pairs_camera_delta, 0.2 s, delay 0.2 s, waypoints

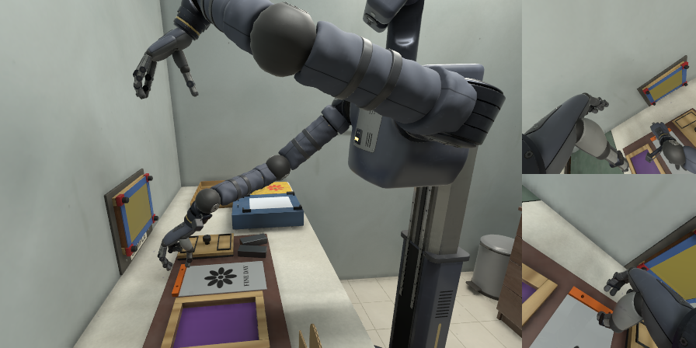R -252 275 821, 3 96 28, -100 5 -7, 39, tips 15 20 124, 24 74 125, 6 74 125, -10 40 66, -22 39 59. L -218 -195 641, 3 96 28, 100 -5 7, 96, tips 15 12 123, 21 -106 124, 4 -106 125, -13 -107 122, -28 -104 102. Camera 556, -3 -96 -28

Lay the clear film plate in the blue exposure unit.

R: position x=+0 y=+9 z=+3 grip=-4 thumb thumb_x=+0 thumb_y=+3 thumb_z=+0 index index_x=+0 index_y=-2 index_z=+0 middle middle_x=+0 middle_y=-3 middle_z=+0 ring ring_x=+0 ring_y=+0 ring_z=+1 little little_x=+0 little_y=+0 little_z=+0 | L: position x=-1 y=+1 z=+0
